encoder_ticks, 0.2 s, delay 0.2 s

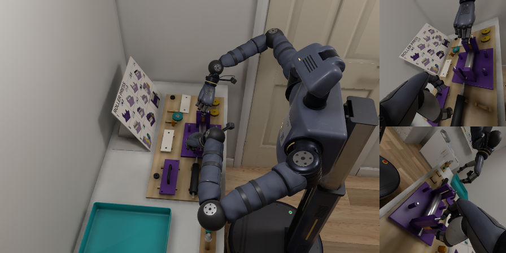R joints 87 72 -104 107 120 -44 -85, 476 -257 944, 30 6 -95, -10 99 3, 14, tips 15 26 124, 15 68 126, 7 44 74, -9 40 66, -21 39 59. L joints 75 37 -84 125 50 -70 52, 447 25 985, 0 0 -100, -78 62 0, 47, tips 15 -16 125, 24 -78 126, 6 -77 126, -10 -40 66, -22 -39 59. Torso joints 730. Base. Camera 293 947 2147, 14 -67 -73, -98 -20 0
3036,2865,861,3269,3412,1544,1086,14,15,26,124,15,68,126,7,44,74,-9,40,66,-21,39,59,2899,2474,1095,3468,2617,1252,2640,47,15,-16,125,24,-78,126,6,-77,126,-10,-40,66,-22,-39,59,730,0,0,2048

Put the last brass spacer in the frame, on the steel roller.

3092,2849,841,3301,3205,1639,1427,18,15,23,124,15,71,125,7,44,74,-9,41,66,-21,39,59,2896,2474,1094,3467,2614,1254,2639,47,15,-16,125,24,-78,126,6,-77,126,-10,-40,66,-22,-40,59,732,0,0,2048
